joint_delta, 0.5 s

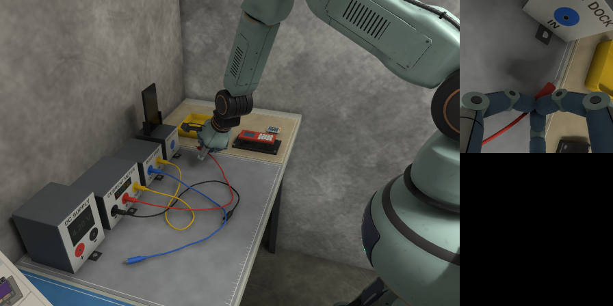R joints 22 55 102 20 -14 51, 556 -263 35, 45 -30 -84, -12 -95 28, 2, tips 0 -10 132, 7 4 129, -7 6 133. Torso joints 316. Base. Camera 210 597 625, 25 -80 -54, -95 -30 0

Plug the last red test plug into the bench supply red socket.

R446439564552494463498t500504497i500500500m506495495 B500500500
